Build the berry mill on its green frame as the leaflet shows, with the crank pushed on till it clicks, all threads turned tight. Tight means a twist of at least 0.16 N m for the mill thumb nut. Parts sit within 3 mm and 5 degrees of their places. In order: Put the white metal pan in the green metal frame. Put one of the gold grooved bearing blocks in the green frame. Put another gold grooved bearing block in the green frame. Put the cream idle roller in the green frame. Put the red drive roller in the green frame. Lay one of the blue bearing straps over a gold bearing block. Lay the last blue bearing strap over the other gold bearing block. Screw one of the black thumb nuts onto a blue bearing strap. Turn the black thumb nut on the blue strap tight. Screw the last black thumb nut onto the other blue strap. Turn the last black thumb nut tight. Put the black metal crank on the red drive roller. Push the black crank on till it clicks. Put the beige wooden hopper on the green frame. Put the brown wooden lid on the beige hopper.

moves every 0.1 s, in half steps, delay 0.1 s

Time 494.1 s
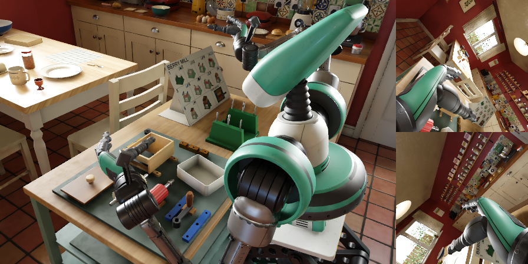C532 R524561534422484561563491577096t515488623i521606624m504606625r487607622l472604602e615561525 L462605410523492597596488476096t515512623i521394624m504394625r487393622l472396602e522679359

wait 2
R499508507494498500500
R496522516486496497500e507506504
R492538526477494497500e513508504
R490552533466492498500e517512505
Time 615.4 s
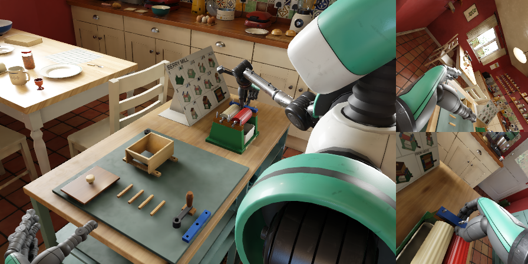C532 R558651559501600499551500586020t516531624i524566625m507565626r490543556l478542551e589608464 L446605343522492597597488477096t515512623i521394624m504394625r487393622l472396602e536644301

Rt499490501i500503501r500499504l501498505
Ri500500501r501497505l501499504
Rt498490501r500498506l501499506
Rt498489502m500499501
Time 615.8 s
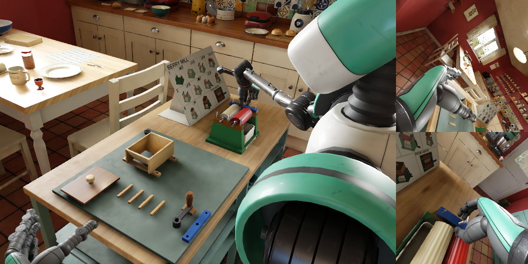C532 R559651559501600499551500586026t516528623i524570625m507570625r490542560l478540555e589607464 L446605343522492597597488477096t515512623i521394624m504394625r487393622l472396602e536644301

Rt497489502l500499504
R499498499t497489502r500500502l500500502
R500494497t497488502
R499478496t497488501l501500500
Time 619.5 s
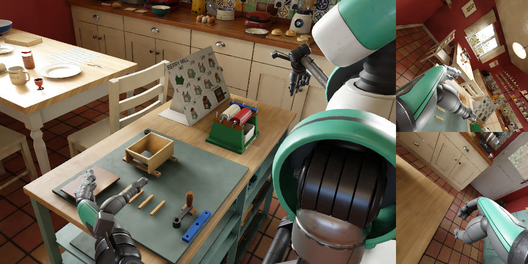C532 R612634564501600499551500586030t515524624i524569626m507569626r490540566l479539559e641617476 L463605371522492597597488477096t515512623i521394624m504394625r487393622l472396602e553644329

hold
hold
hold
hold
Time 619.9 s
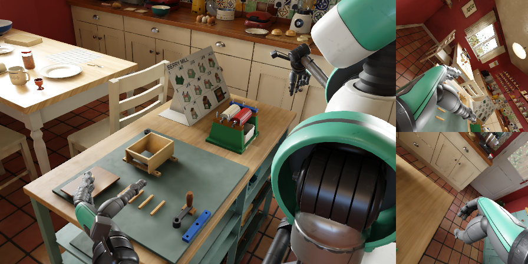C532 R611634564502600499551500586030t515524624i524569626m507569626r490540566l479539559e641617476 L463605370522492597597488477096t515512623i521394624m504394625r487393622l472396602e552644329

hold
R499498499
hold
R499500499
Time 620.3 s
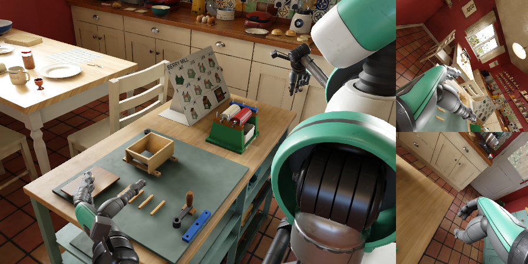C532 R611634564502600499550500586030t515524624i524569626m507569626r490540566l479539559e641617476 L463605370522492597597488477096t515512623i521394624m504394625r487393622l472396602e552644329

R491502489500496500500
R480506475500492500500
R464510454500488500500
R450514434500482500500
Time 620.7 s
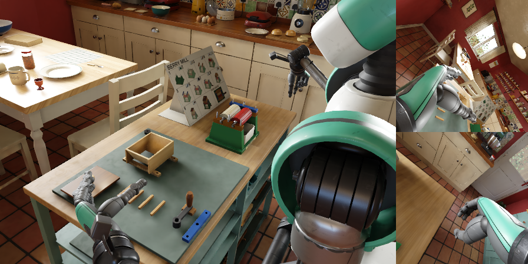C532 R608635560502600499547500588030t515524624i524569626m507569626r490540566l479539559e641619475 L463605370522492597597488477096t515512623i521394624m504394625r487393622l472396602e552644329

R438518420499478501500
R431520413499476501500e511524463
R428520410499474501500e512518465
R430520412499474501500
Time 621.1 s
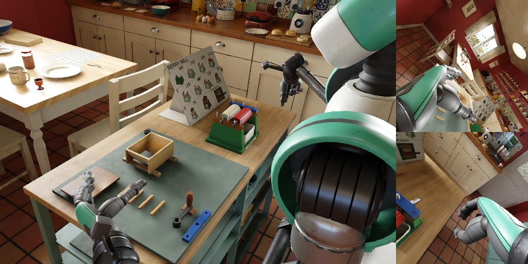C532 R593639541501600500530500595030t515524624i524569626m507569626r490540566l479539559e643625465 L463605370522492597597488477096t515512623i521394624m504394625r487393622l472396602e552644329

R430520412499474501500
R428522410499474499500
R430520412499474499500e504510482
R430520412499474501500e501506487
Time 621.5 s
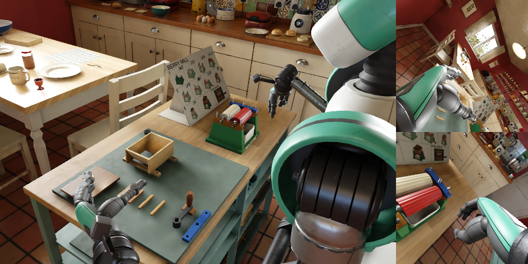C532 R580643525502600500515500599030t515524624i524569626m507569626r490540566l479539559e644628461 L463605370522492597597488477096t515512623i521394624m504394625r487393622l472396602e552644329

R430522412499474501500
R430522412499474501500
R430520412499474501500
R430520412499476501500
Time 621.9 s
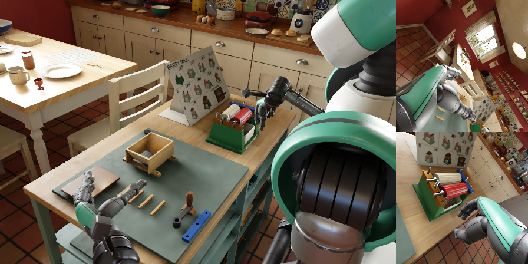C532 R566647506501600500496500600030t515524624i524569626m507569626r490540566l479539559e643629458 L463605370522492597597488477096t515512623i521394624m504394625r487393622l472396602e552644329

R430520412499476501500e475510506
R430520412499474501500
R430520412499474501500
R430520412499474501500
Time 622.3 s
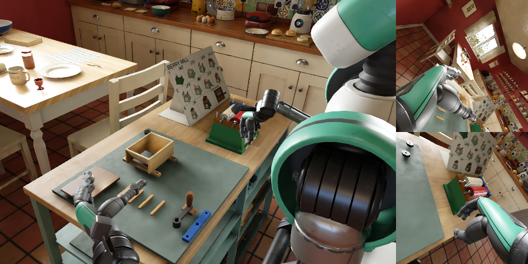C532 R549652485501600500476500597030t515524624i524569626m507569626r490540566l479539559e635633459 L463605370522492597597488477096t515512623i521394624m504394625r487393622l472396602e552644329

R435520417499476501500
R445518427499480501500
R460512447499486501500
R476508468500490500500
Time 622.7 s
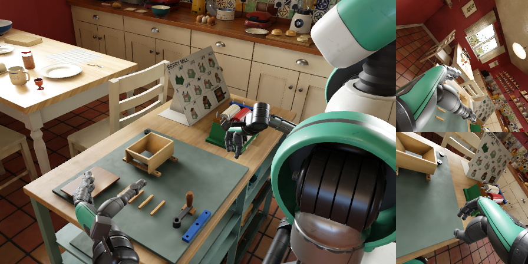C532 R539655471501600500463500593030t515524624i524569626m507569626r490540566l479539559e628636457 L463605370522492597597488477096t515512623i521394624m504394625r487393622l472396602e552644329

R489502486
hold
hold
hold
hold
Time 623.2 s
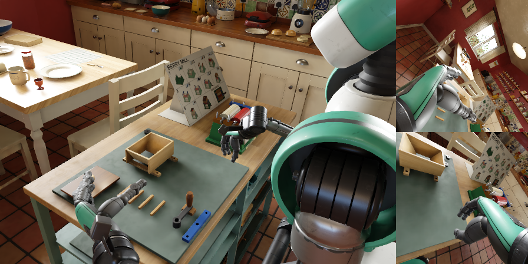C532 R536656469501600500460500592030t515524624i524569626m507569626r490540566l479539559e626637456 L463605370522492597597488477096t515512623i521394624m504394625r487393622l472396602e552644329

B499499500
R500500500 B494494500
B486487499
R504500501499500501500 B477479498
B471473498
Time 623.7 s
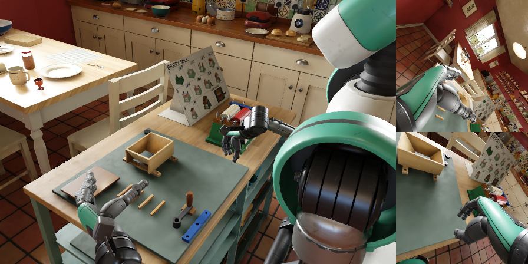C532 R540656469501600500461501592030t515524624i524569626m507569626r490540566l479539559e633637457 L466606371522491597596488477096t515512623i521394624m504394625r487393622l472396602e559644330

B470471498
B473474498
R497500500 B480481498
B489490499
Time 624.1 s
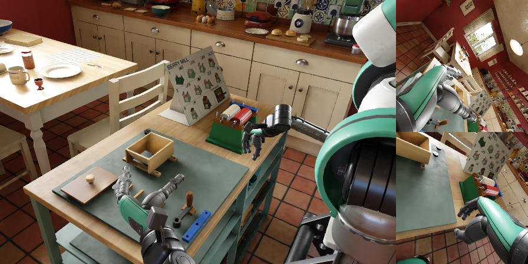C532 R557656473500600499461501592030t515524624i524569626m507569626r490540566l479539559e646637460 L483604375523492597596489476096t515512623i521394624m504394625r487393622l472396602e571644333

hold
hold
hold
hold
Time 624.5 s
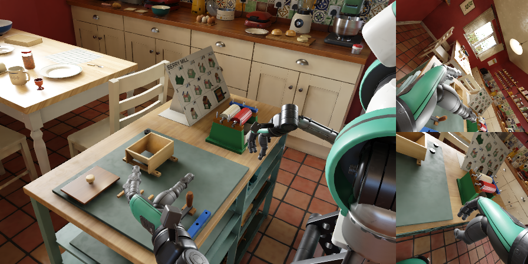C532 R560656474500600499461501592030t515524624i524569626m507569626r490540566l479539559e650637461 L486605376523492597596488476096t515512623i521394624m504394625r487393622l472396602e575644334

hold
R496496490500496500500
R481494476500490500500
R464486457500482500500
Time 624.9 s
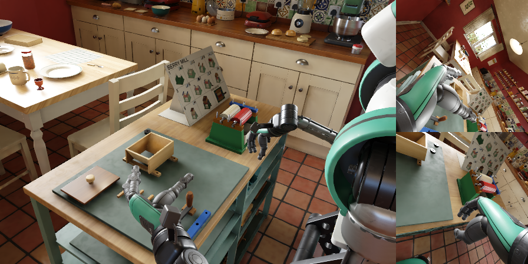C532 R560656473500600499460501592030t515524624i524569626m507569626r490540566l479539559e649637461 L486605376523492597596488476096t515512623i521394624m504394625r487393622l472396602e575644334

R450480440500474500500
R440478424500468500500
R434482416499466501500
R430488412499468501500
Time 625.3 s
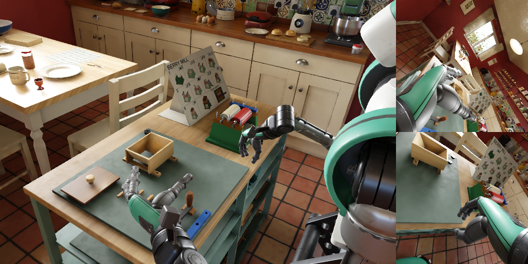C532 R550653462501600500445501584030t515524624i524569626m507569626r490540566l479539559e639639459 L486605376523492597596488476096t515512623i521394624m504394625r487393622l472396602e575644334

R428494410499468501500e431504482
R428498410499470501500e430500480
R430500412499472501500e432498472
R430500412499476501500e430496465
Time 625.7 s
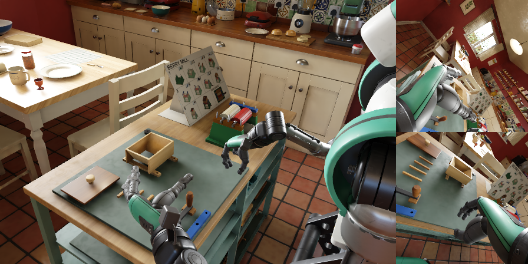C532 R534651441500600499426501567030t515524624i524569626m507569626r490540566l479539559e621640454 L486605376523492597596488476096t515512623i521394624m504394625r487393622l472396602e575644334

R431500413499480501500
R434500416499482501500
R440500421499486501500
R453502440499490501500
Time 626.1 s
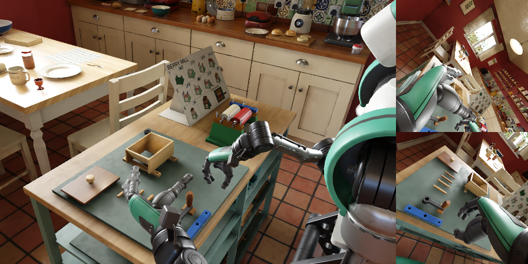C532 R521651425500600499418501557030t515524624i524569626m507569626r490540566l479539559e610639447 L486605376523492597596488476096t515512623i521394624m504394625r487393622l472396602e575644334

R467508457e463486492
R476530471500498500500e476488510
R480552478500498500500e492494506
R486572483e507504496
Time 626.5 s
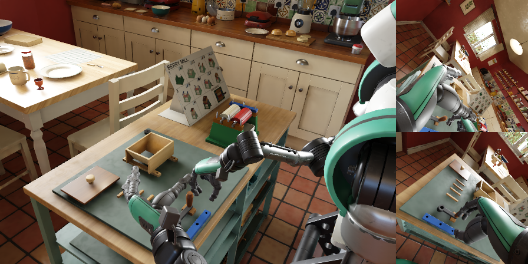C532 R512655414500600500415501553030t515524624i524569626m507569626r490540566l479539559e601636444 L486605376523492597596488476096t515512623i521394624m504394625r487393622l472396602e575644334

R490580485
R493566490
R494542494
R499518499
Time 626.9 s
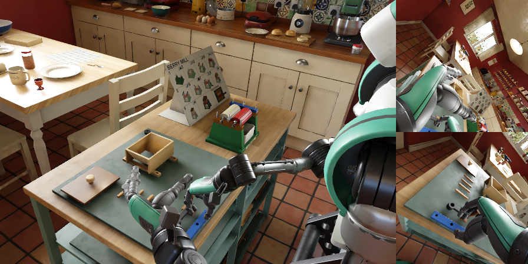C532 R510668411501600499415501552030t515524624i524569626m507569626r490540566l479539559e603637443 L486605376523492597596488476096t515512623i521394624m504394625r487393622l472396602e575644334

hold
hold
R500500500
R500502500
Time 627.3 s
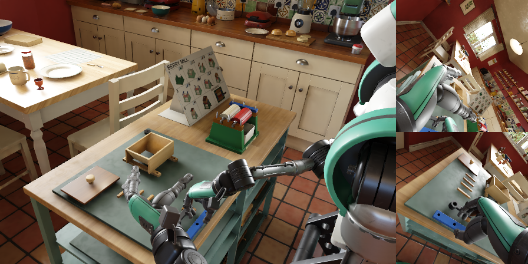C532 R510671411500600499415501552030t515524624i524569626m507569626r490540566l479539559e604637442 L486605376523492597596488476096t515512623i521394624m504394625r487393622l472396602e575644334

R500508500
R499516501499498501500
R497526500
R497532500
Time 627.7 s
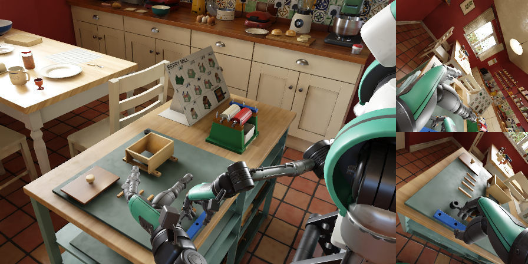C532 R510673411500600499414500552030t515524624i524569626m507569626r490540566l479539559e604637442 L486605376523492597596488476096t515512623i521394624m504394625r487393622l472396602e575644334

R499528499
R500522500
hold
R501506501
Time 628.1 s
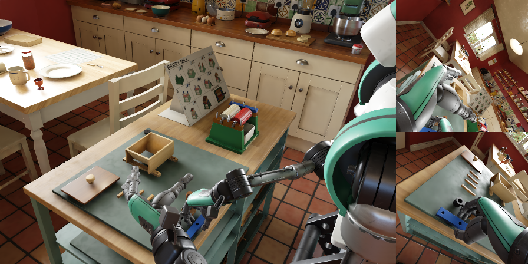C532 R509678411499600499414500552029t515524624i523569625m507568625r490540566l479539559e605638442 L486605376523492597596488476096t515512623i521394624m504394625r487393622l472396602e575644334

Rm500501500
hold
Rt500502500i500497500m500497500
Rt500505500i500495500m500495500
hold
Rt500504500i500494500m500495500
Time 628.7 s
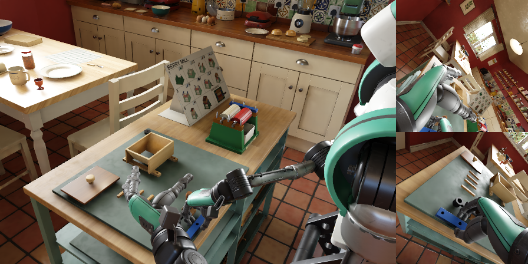C532 R509678411499600499414499552023t515527624i524567626m507564625r490540566l479539559e605638442 L486605376523492597596488476096t515512623i521394624m504394625r487393622l472396602e575644334

Rt500499500i500493500m500495500
Rm500498500
Ri500492499m500501500
R504506499i500491499
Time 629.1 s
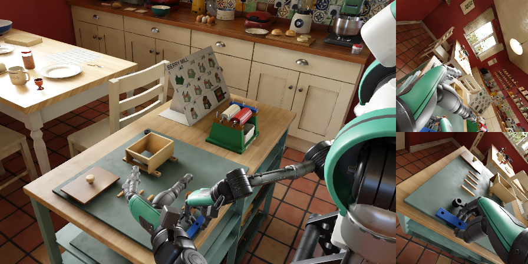C532 R509678411498600499414499552021t515526625i524563626m507562626r490540566l479539559e605638442 L486605376523492597596488476096t515512623i521394624m504394625r487393622l472396602e575644334

Rm500501500
Rt500506499i499496499m500496499
Rt501514496i498494497m499493497r500500498l500500498
Rt502521494i497491496m499491496r500500497
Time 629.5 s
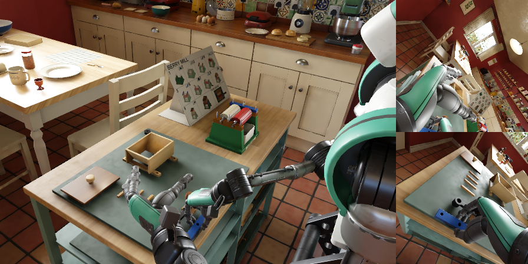C532 R509678411499600499414499552018t515527624i524560626m506561625r490540566l479539559e605638442 L486605376523492597596488476096t515512623i521394624m504394625r487393622l472396602e575644334

R503504500i498490496m499492497l501500497
R503496500i498489496r500500497
R503486500m500492497r500500497l501501498
R500466500l500500498
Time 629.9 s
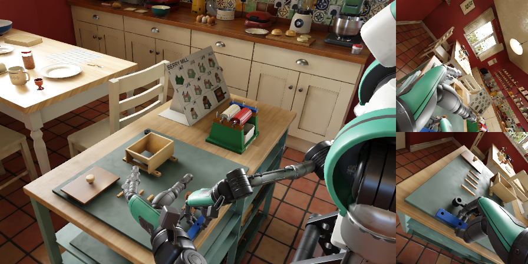C532 R510678411499600499414500552017t515528624i524560626m506561625r490540562l479539556e605638442 L486605376523492597596488476096t515512623i521394624m504394625r487393622l472396602e575644334

R500452500r500500497l500500498
R500456500
R500468500r500501497l500501498e490494507
hold
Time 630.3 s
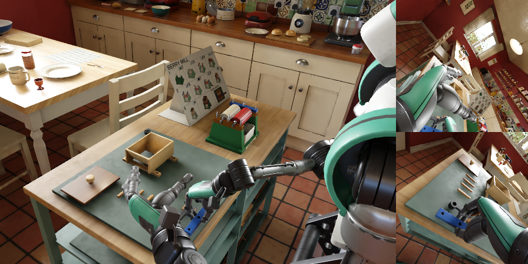C532 R510670411499600498414500552017t515528624i524560626m506560625r490540559l479539554e604637442 L486605376523492597596488476096t515512623i521394624m504394625r487393622l472396602e575644334

R500494500
Rr500501498l500501498
hold
R500496500
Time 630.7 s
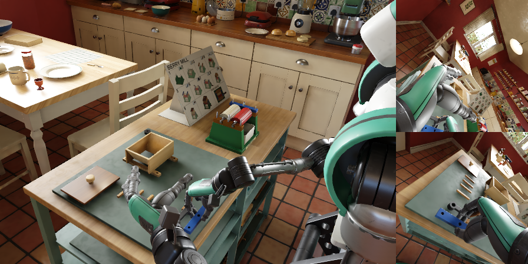C532 R509669411500600499414500552017t515528624i524560626m506560625r490541557l478541552e603637443 L486605376523492597596488476096t515512623i521394624m504394625r487393622l472396602e575644334

R503486503r499502499
R504470507500498500500
R507444513500494500500
R512424520500490500500
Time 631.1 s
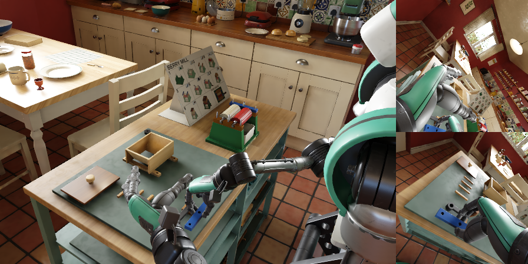C532 R510665412500600499414500551017t515528624i524560626m506560625r490543556l478541551e603637443 L486605376523492597596488476096t515512623i521394624m504394625r487393622l472396602e575644334

R516422527500488500500
R519434532500486500500
R522458541500484500500
R526476551500480500500e528496558
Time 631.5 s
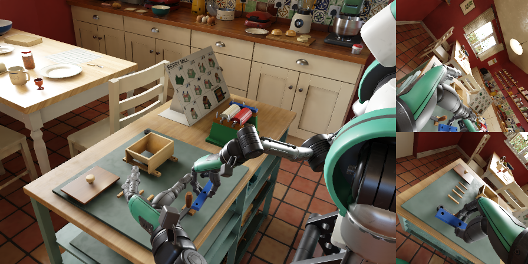C532 R513651418499600499409500542017t515528624i524560626m506560625r490543556l478541551e603636448 L486605376523492597596488476096t515512623i521394624m504394625r487393622l472396602e575644334

R535490568500472500500e546490582
R542494583500466500500e565486591
R546498593500464500500e577482587
R546500596500462500500e582474583
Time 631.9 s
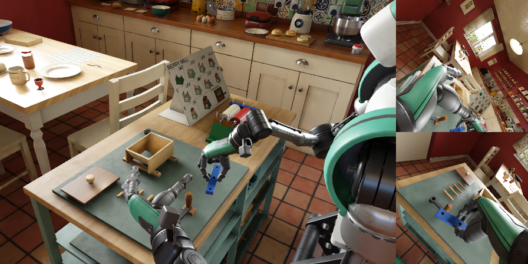C532 R521649432499600499403499523017t515528624i524560626m506560625r490543556l478541551e612634463 L486605376523492597596488476096t515512623i521394624m504394625r487393622l472396602e575644334

R544500599500460500500
R539498600501460501500
R536498600501462501500
R534498600500462500500
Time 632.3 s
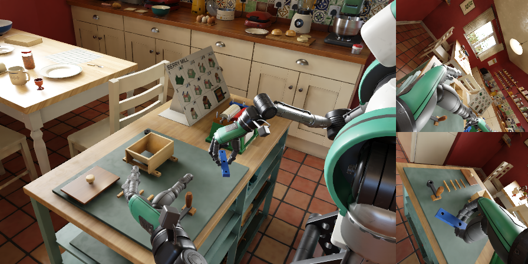C532 R530649453498600500400498494017t515528624i524560626m506560625r490543556l478541551e629627480 L486605376523492597596488476096t515512623i521394624m504394625r487393622l472396602e575644334

R528498600500460500500
R524494602500460500500
R521484602500462500500
R520476603500462500500
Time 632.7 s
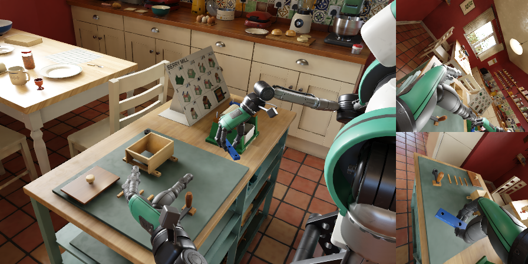C532 R536648477498600500407498464017t515528624i524560626m506560625r490543556l478541551e641614491 L486605376523492597596488476096t515512623i521394624m504394625r487393622l472396602e575644334

R515472602500460500500
R511468603500460500500
R507466605500460500500
R505468606503460500500
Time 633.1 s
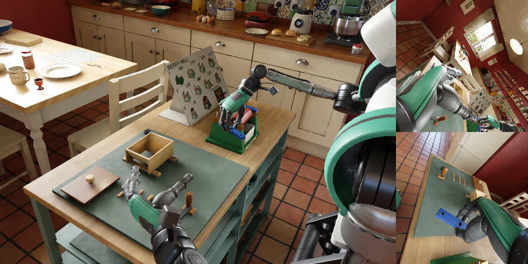C532 R538643496498600499418498442017t515528624i524560626m506560625r490543556l478541551e638610495 L486605376523492597596488476096t515512623i521394624m504394625r487393622l472396602e575644334

R504470605503460500500
R503470600501462501500
R501472585500468500500
R501482565501474499500
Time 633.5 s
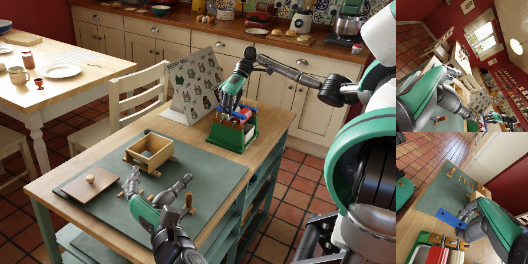C532 R539637518497600499437498422017t515528624i524560626m506560625r490543556l478541551e625604498 L486605376523492597596488476096t515512623i521394624m504394625r487393622l472396602e575644334

R500498542503484500500
R500514523503490500500
R502524510
R501526501
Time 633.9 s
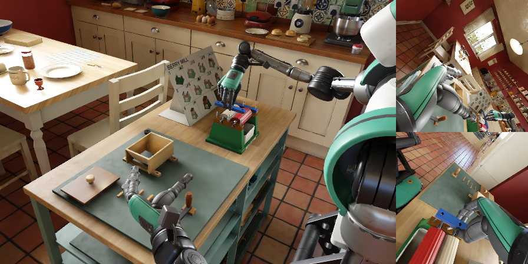C532 R539638526497600499446498416017t515528624i524560626m506560625r490543556l478541551e615598498 L486605376523492597596488476096t515512623i521394624m504394625r487393622l472396602e575644334

R501518499
R500506500i498490497m499491496
hold
hold
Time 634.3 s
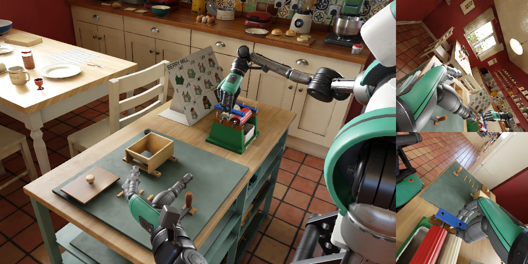C532 R539641526497600500446498416017t515528624i524560626m506560625r490543556l478541551e614599498 L486605376523492597596488476096t515512623i521394624m504394625r487393622l472396602e575644334

R500500500499500499500
R500502500496500496500
R500504500494500497500
R501506499496498499500
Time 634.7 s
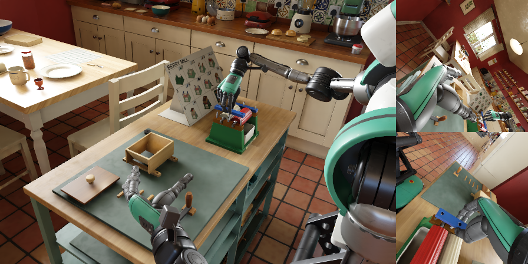C532 R539642526499600498446498416017t515528624i524560626m506560625r490543556l478541551e613598497 L486605376523492597596488476096t515512623i521394624m504394625r487393622l472396602e575644334

R501506499
R500502500499500499500
R500498500
hold
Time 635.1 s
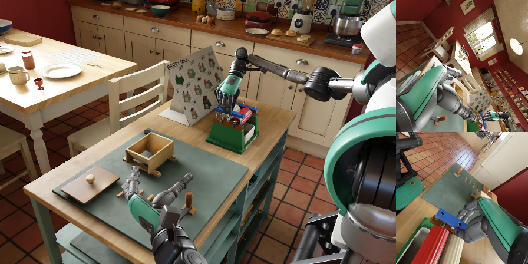C532 R539643526500600496447496415017t515528624i524560626m506560625r490543556l478541551e611598497 L486605376523492597596488476096t515512623i521394624m504394625r487393622l472396602e575644334

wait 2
R500498500500498497500
R500502500
R500504500497498497500
R500510500
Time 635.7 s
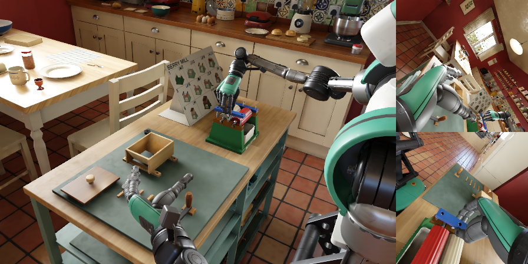C532 R539643526501600496447497415017t515528624i524560626m506560625r490543556l478541551e610597497 L486605376523492597596488476096t515512623i521394624m504394625r487393622l472396602e575644334

R500516500
R500524500
R501530499
R501526499
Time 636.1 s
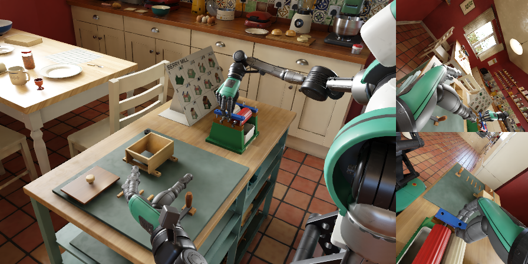C532 R539647526502600495448496415017t515528624i524560626m506560625r490543556l478541551e608597496 L486605376523492597596488476096t515512623i521394624m504394625r487393622l472396602e575644334

R500518500
R500508500
hold
hold
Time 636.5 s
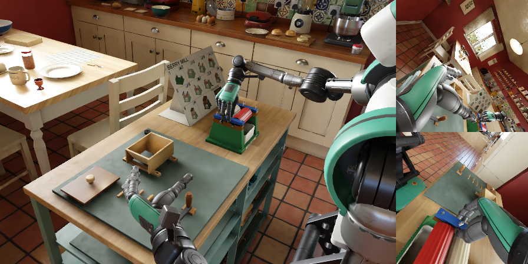C532 R539651526502600495448496415017t515528624i524560626m506560625r490543556l478541551e607598495 L486605376523492597596488476096t515512623i521394624m504394625r487393622l472396602e575644334

R500502500t501510498i499495498m500496498
Rt501500500i500499500m500499500
Rt500499500i500501500m500501500
Rt500498500i500501500m500501500
